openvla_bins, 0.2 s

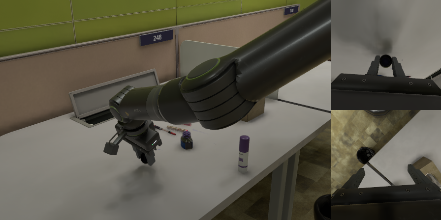R 501 -172 1108, 3 93 37, -99 7 -11, 110. L -53 126 934, 15 66 73, -76 -39 51, 30. Camera 1316, -3 -93 -37

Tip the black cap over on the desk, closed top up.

128 128 128 128 128 128 255 137 140 117 152 115 78 56
